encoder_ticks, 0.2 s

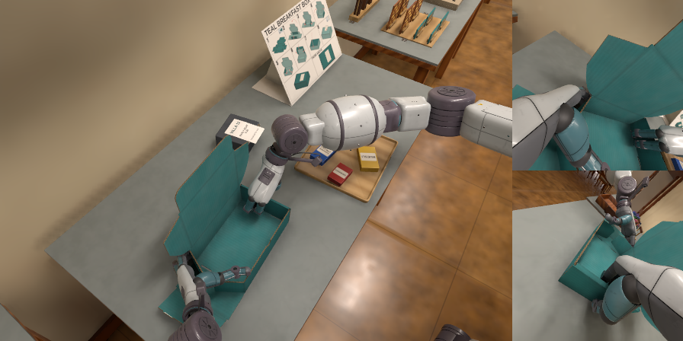R joints 94 23 -78 82 85 -60 -49, 765 85 27, 19 -7 -98, -13 99 -9, 4, tips 23 51 149, 30 75 154, 6 77 154. L joints 65 71 -61 101 110 -19 47, 716 304 61, 10 -91 -40, -91 -25 34, 119, tips 21 37 136, 30 -153 137, 6 -154 138. Torso joints 444. Base. Camera 375 533 942, 42 -45 -79, -73 -68 1
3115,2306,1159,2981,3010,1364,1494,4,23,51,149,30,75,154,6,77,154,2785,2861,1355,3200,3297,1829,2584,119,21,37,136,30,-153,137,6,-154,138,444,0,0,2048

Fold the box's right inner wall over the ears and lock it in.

3115,2305,1157,2980,3008,1365,1496,0,27,74,139,29,59,148,6,67,150,2795,2886,1325,3236,3228,1878,2660,119,21,38,136,30,-153,137,6,-153,138,444,0,0,2048
